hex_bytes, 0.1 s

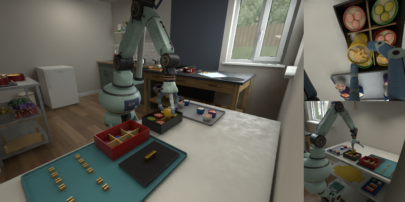R 92 301 740, 1 100 -9, -7 9 99, 107, tips 0 -111 126, 31 19 147, -31 18 147. Base. Camera 1194, 0 33 94, 100 0 0

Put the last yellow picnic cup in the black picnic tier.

7FF80485D8147E67FE5B5800800800800800800800800800800800800
